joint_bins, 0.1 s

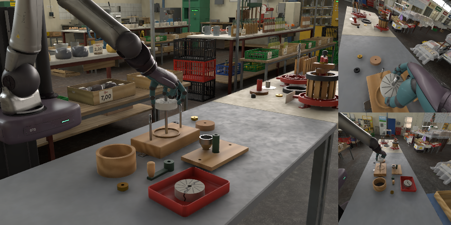R joints -20 18 7 111 55 31 -57, 426 303 159, -22 23 -95, 70 71 1, 68, tips 15 5 124, 24 89 126, 6 89 125, -10 43 56, -22 42 51. Torso joints 598. Base. Camera 1155 -554 446, -62 74 -28, 77 64 -1

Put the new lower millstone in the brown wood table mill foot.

134 137 135 131 142 120 109 143 128 128 128 128 128 128 128 128 128 128 128 128 128 128 128 128 128 128 128
